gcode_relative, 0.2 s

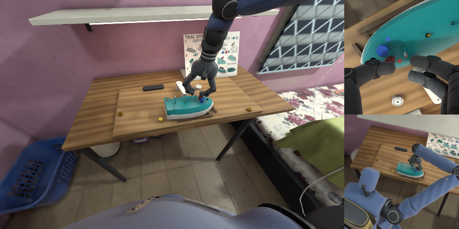R 612 -105 110, 2 8 -100, 24 97 8, 22, tips 0 -22 158, 15 23 160, -15 22 160. Base. Head 3 48. Camera 132 0 479, 67 3 -74, 5 -100 0

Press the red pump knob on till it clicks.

G91 G1 X0.4 Y-0.6 Z13.2 A0.0 B0.0 C0.0 S38.5
M100 (thumb) 0.0 -1.2 0.7
